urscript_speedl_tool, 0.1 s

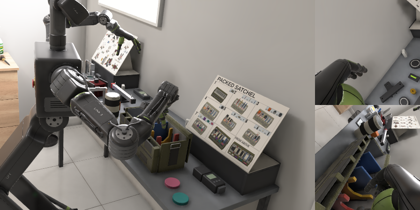R 87 603 1270, 30 94 16, -47 0 88, 18, tips 15 23 125, 15 68 125, 6 44 74, -10 40 66, -22 38 60. L -109 442 1784, 16 99 4, -97 17 -17, 96, tips 15 12 123, 21 -106 124, 4 -106 125, -13 -107 122, -28 -104 102. Base. Camera 814, 5 38 92, 99 -12 0

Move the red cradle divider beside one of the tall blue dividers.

speedl(in_tool([0.000, 0.000, 0.000, 0.00, 0.00, 0.00]), a=5) # right
rq_move(249) # right
set_thumb([0.011, 0.118, -0.030]) # right
set_index([0.021, -0.115, -0.039]) # right
set_middle([0.002, 0.002, -0.029]) # right
set_ring([0.000, 0.000, -0.020]) # right
set_little([0.010, -0.010, -0.010]) # right
speedl(in_tool([0.000, 0.000, 0.000, 0.00, 0.00, 0.00]), a=5) # left
rq_move(0) # left
set_thumb([0.000, 0.000, 0.000]) # left
set_index([0.000, 0.000, 0.000]) # left
set_middle([0.000, 0.000, 0.000]) # left
set_ring([0.000, 0.000, 0.000]) # left
set_little([0.000, 0.000, 0.000]) # left
set_base([0.000, 0.000, 0.00])
